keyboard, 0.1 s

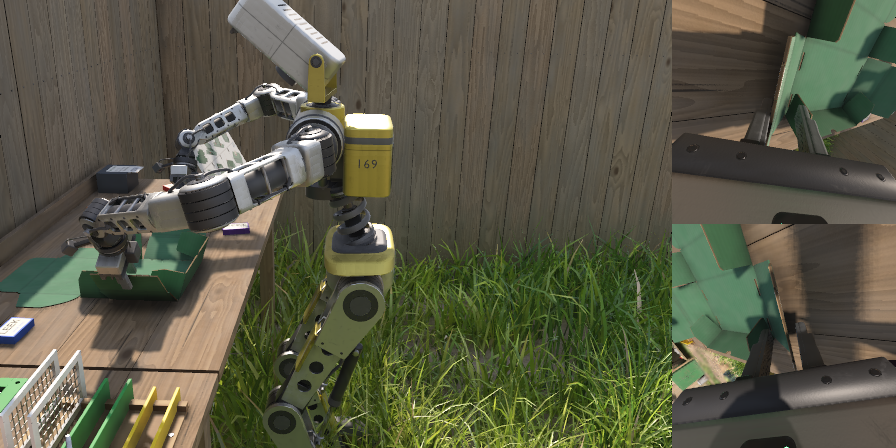R -427 601 1696, -2 85 -53, 3 53 85, 30. L -443 602 1268, 2 85 53, 3 -53 85, 30. Base. Camera 1483, 1 35 94, 100 -2 0

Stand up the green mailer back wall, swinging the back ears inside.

R> r8 w3 i1 L> r7 s3
